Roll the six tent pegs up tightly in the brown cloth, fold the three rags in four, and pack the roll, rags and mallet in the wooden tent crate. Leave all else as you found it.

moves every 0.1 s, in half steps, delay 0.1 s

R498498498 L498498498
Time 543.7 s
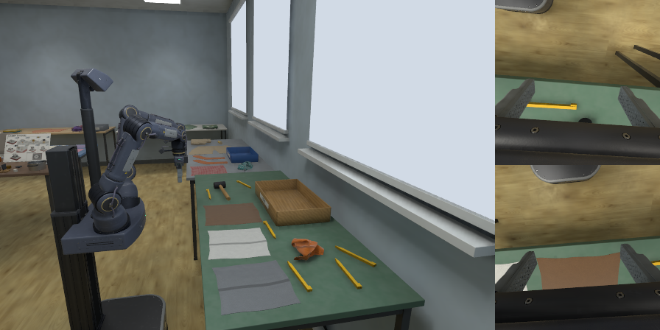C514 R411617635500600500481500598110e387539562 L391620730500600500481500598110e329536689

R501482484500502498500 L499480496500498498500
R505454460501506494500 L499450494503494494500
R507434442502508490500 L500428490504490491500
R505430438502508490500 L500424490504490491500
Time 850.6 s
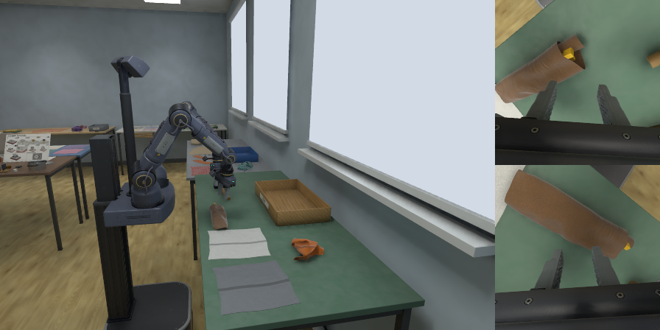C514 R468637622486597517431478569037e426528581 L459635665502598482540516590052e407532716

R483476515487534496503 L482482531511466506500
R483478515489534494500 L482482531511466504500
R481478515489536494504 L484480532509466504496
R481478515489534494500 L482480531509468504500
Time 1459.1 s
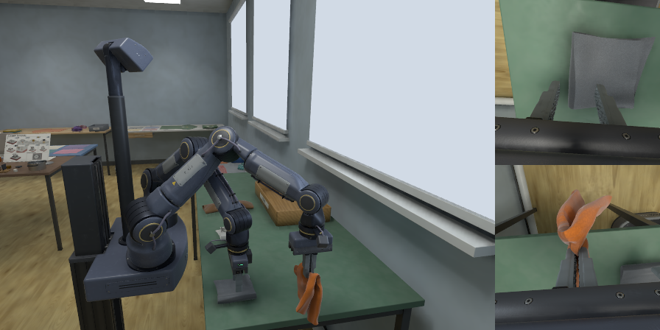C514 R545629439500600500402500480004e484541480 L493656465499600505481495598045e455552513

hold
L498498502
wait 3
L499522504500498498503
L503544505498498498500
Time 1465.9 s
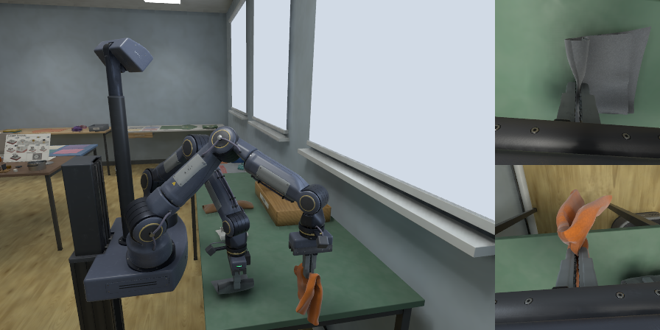C514 R545629439500600500402500480004e484541480 L492662473500600501480499598005e456549517

L497452516
L499452516500502500500
L498452520500506500500
L500456522500512500500
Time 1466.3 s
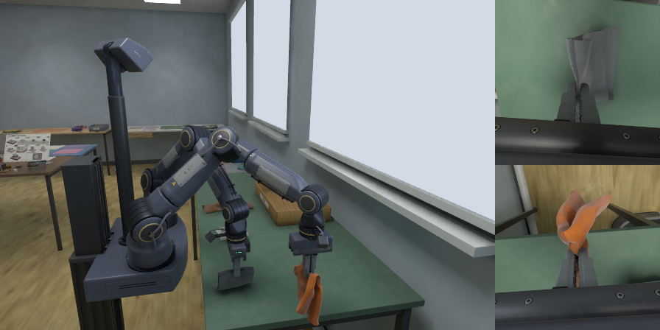C514 R545629439500600501402500480004e484541479 L492652476501600500480500598005e453543522

L501458527500516500500
L503460527500520500500
L505458529500522500500
L503460529500522500500
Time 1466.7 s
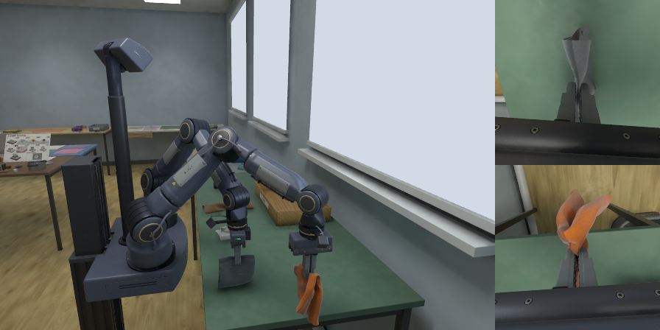C514 R545629439500600501402500480004e484541479 L493643481501600500491500600005e452537529

L503462529502522500500
L503464527502522500500
L501476516500514500500
L499490508
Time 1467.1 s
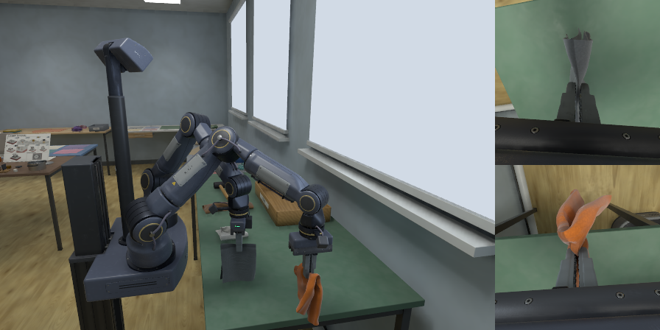C514 R545629439500600500402500480004e484541479 L494635487501600501508499600005e451533536

hold
hold
hold
hold
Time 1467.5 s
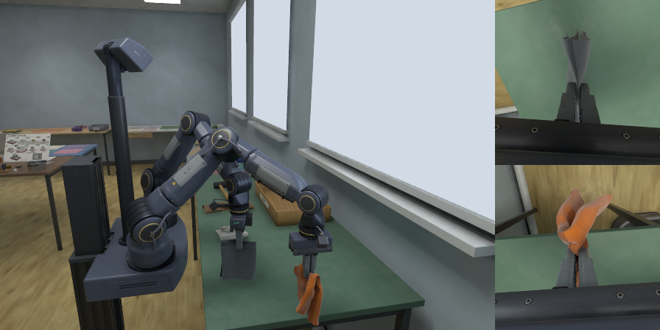C514 R545629439500600501402500480004e484541479 L495634488501600500510500600005e451532537

hold
hold
hold
hold
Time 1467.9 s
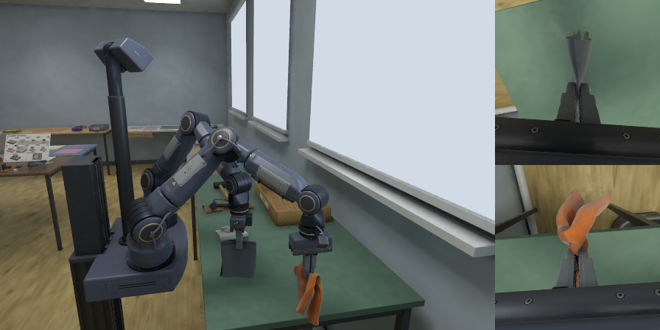C514 R545629439500600500402500480004e484541479 L495634488501600500510500600005e451532537

hold
hold
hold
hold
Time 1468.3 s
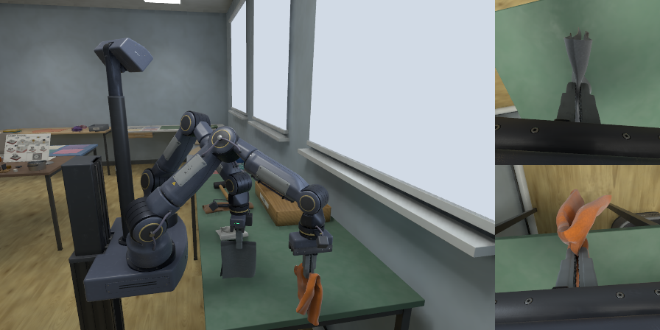C514 R545629439500600500402500480004e484541479 L495634488501600500510500600005e451532537

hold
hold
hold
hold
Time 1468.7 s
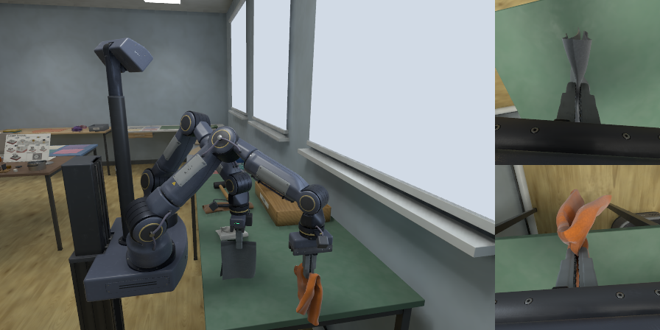C514 R545629439500600500402500480004e484541479 L495634488501600500510500600005e451532537

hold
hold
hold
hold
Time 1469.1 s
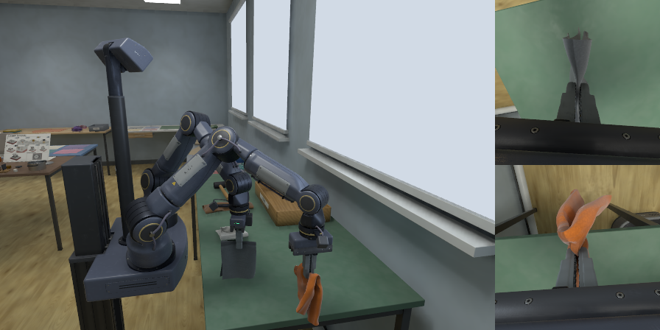C514 R545629439500600500402500480004e484541479 L495634488501600500510500600005e451532537

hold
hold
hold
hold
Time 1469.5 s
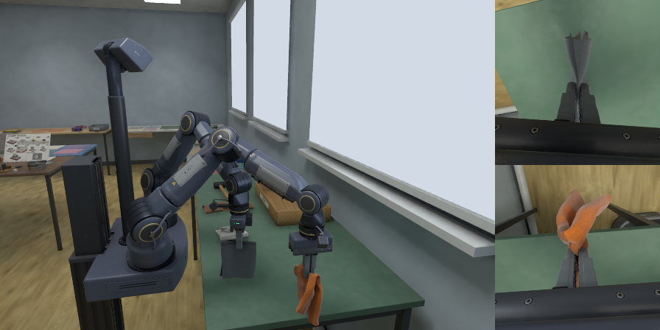C514 R545629439500600500402500480004e484541479 L495634488501600500510500600005e451532537

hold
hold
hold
R492490523500500498500 L505488529500514500500
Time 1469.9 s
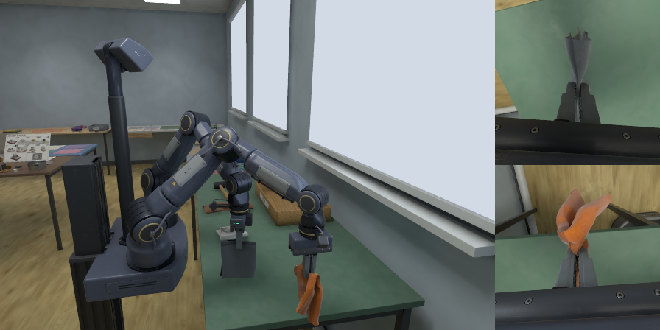C514 R545629439500600500402500480004e484541479 L495634488501600500510500600005e451532537

R484482542501500496500 L510478559500526500500
R482478554501500494500 L511472573500532500500
R480480553501500494500 L511474573500532502500
R483482550501500494500 L512474567500532502500
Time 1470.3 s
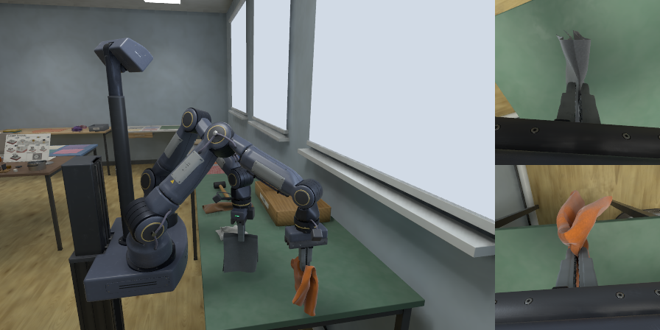C514 R543626446503600501402503480004e480537484 L497630497501600500525500597005e451530546

R482482552501500494500 L512474569500532500500
R483482550501500494500 L512476569500532500500
R482482552501500494500 L511474571500534500500
R484484552501500494500 L512474569500532500500
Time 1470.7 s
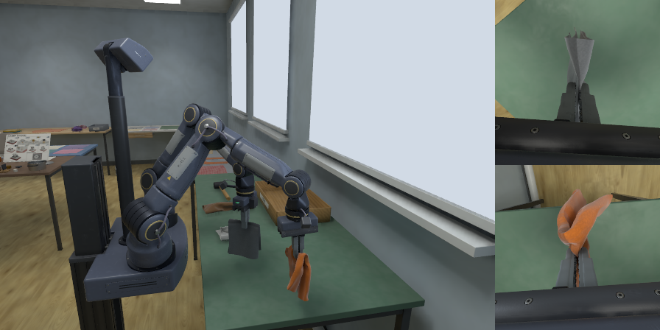C514 R540623456507600502402507480004e472533489 L500625512500600500547500588005e450527558

R484486552501500494500 L512476567502532500500
R485488550501500494500 L514482568503530496500
R486490552501500494500 L520488571505530493500
R486490554501500494500 L520490571506530489500
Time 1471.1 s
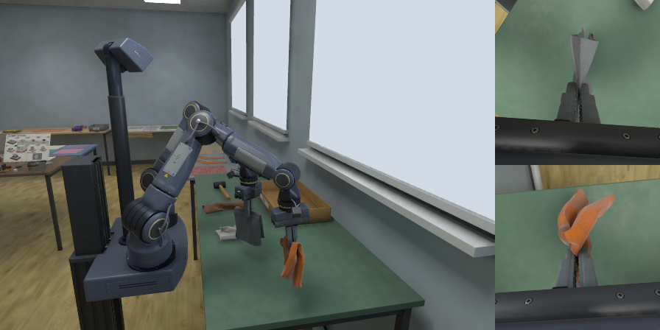C514 R537620467512599503403512481004e464530495 L503621526501600500566499575005e447525568

R486490554501500494500 L520490571506532489500
R486492552501500494500 L518492568506530489500
R488492553501498494500 L520492567506530491500
R488492553501498494500e470494517 L520490567508530491500
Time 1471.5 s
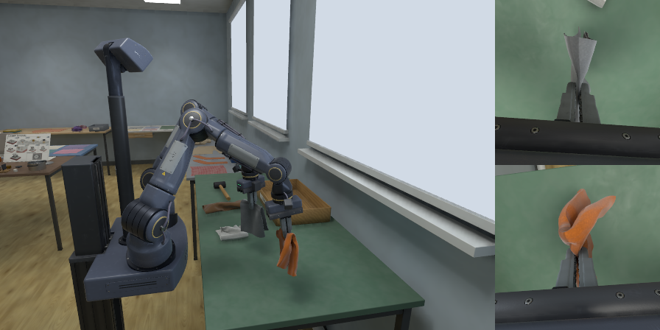C514 R534618479516599503403516481004e457529500 L508619541509600503581491558005e443524576

R486490554501500494500e468494517 L522490569508530489500
R486490552501500494500 L520490569506530489500
R486492552501500492500 L520492569506530489500
R486492552503500492500 L518490566506530489500
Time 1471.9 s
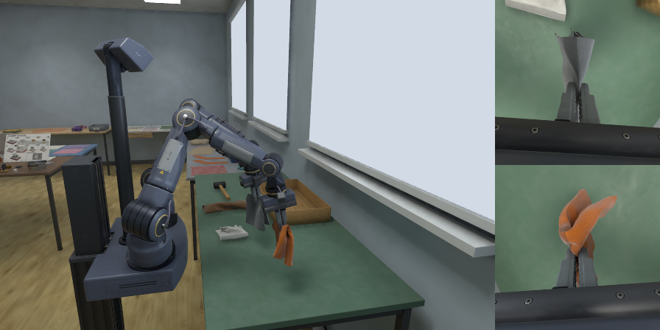C514 R532617490520598504404520481004e450528504 L512617556517598505591483538005e439524583

R487492548503500494500 L517492562506528491500
R493494529 L511494539503518494500
hold
hold
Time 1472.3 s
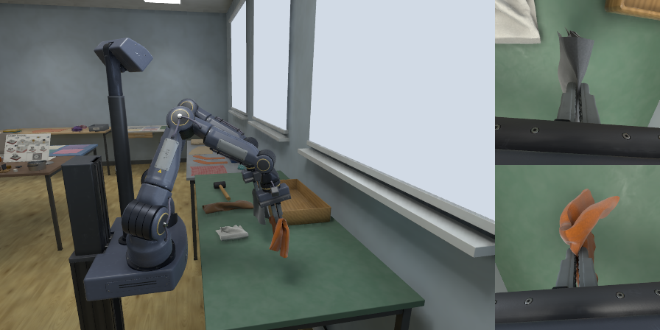C514 R530615500524597505405524481004e445528508 L516616569524597505595476520005e436524589

hold
hold
R498498500
L498496498
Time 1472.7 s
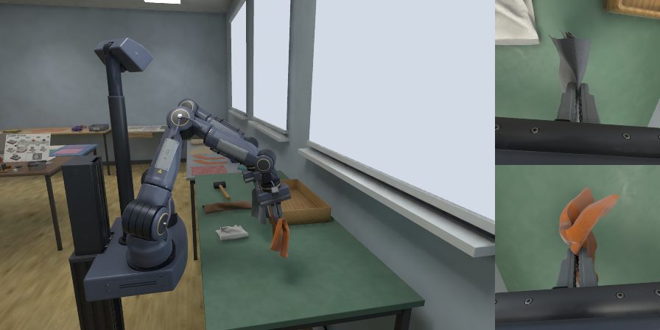C514 R530616500524597505405524481004e445528508 L516616568524597505595476519005e436524589

R498496500 L499496496
hold
hold
hold
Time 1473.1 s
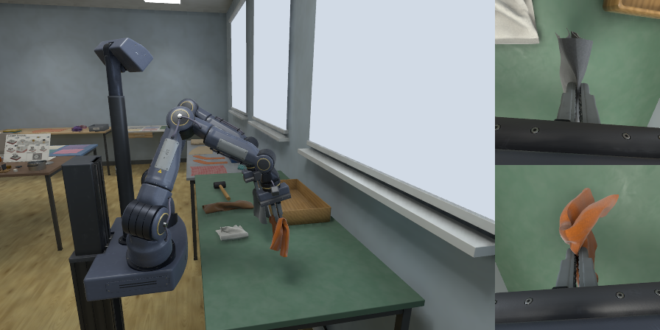C514 R530615500524597505405524481004e445528508 L517616568524597505595476519005e436524589

hold
B500503500
B501509500
B503518500
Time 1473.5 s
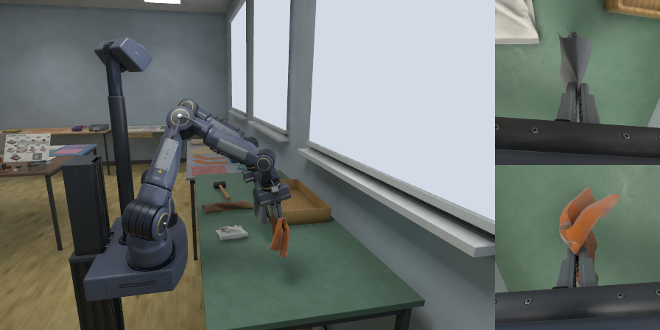C514 R530615500524597505405524481004e445528508 L516616568524597505595476519005e436524589

B504526500
L497500504 B505535499
B506543499
R495498503 B506549499
